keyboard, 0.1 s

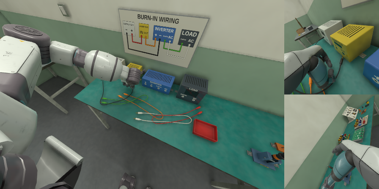R 590 320 -98, -2 19 98, 99 13 -1, 119, tips 21 -14 152, 30 130 154, 6 130 155. L -104 589 563, 11 98 13, 78 0 -62, 0, tips 24 -45 133, 27 -72 135, 8 -54 93. Base. Head 26 51. Camera 622, 0 77 63, 100 0 0

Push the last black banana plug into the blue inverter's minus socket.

L> d2 f1 w4
